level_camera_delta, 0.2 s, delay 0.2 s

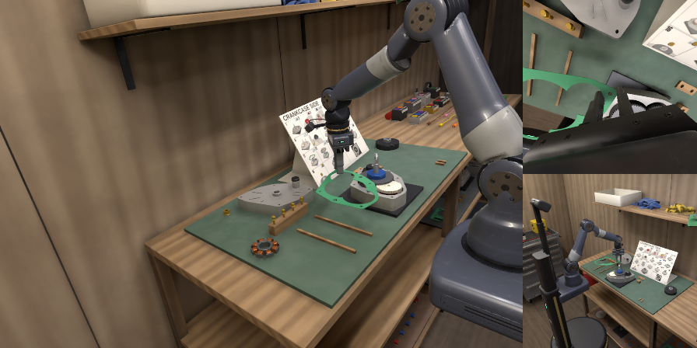R 191 443 991, 0 100 0, 2 0 100, 25. Base. Camera 581, -5 40 92, 99 13 0

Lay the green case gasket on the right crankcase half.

R554448556500500500499 B500500500
